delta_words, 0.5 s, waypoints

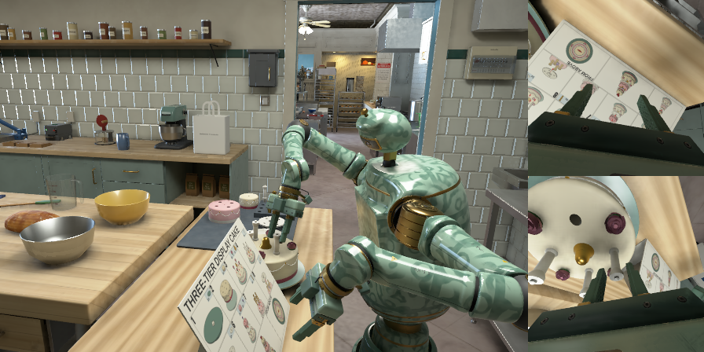R 46 467 1046, -26 92 -29, 76 1 -65, 36. L 80 503 702, -51 81 29, 2 34 -94, 80. Base. Camera 637, 0 26 97, 100 -1 0

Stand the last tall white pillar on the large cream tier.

R up 20 away 1 tipaway 0 L right 0 B500500500
